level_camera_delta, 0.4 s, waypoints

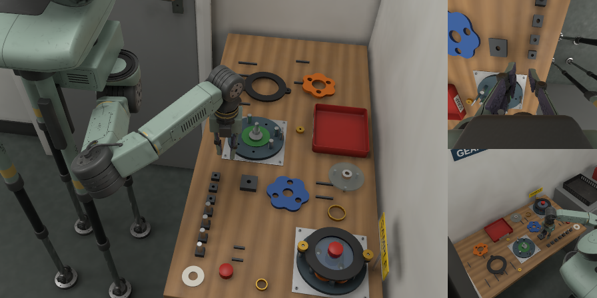R 5 1018 879, 0 100 1, -100 0 6, 24. Base. Camera 1140, 0 76 65, 100 0 0

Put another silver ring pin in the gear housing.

R455508379499511500500 B500500500
